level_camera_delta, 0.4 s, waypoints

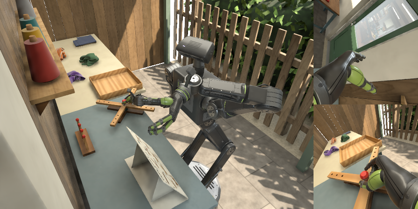R -275 1049 1437, -78 58 22, 27 -1 96, 23, tips 15 20 125, 15 74 125, 6 43 72, -10 41 61, -22 40 56. L -42 502 610, -97 2 -22, -22 -33 92, 96, tips 15 12 123, 21 -106 124, 4 -106 125, -13 -107 122, -28 -104 102. Base. Camera 1151, -2 60 80, 100 2 0

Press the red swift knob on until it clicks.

R502498500500500500499t500500500i500499500m500500502r500500504l501500503 L500500500500500500500 B500500500
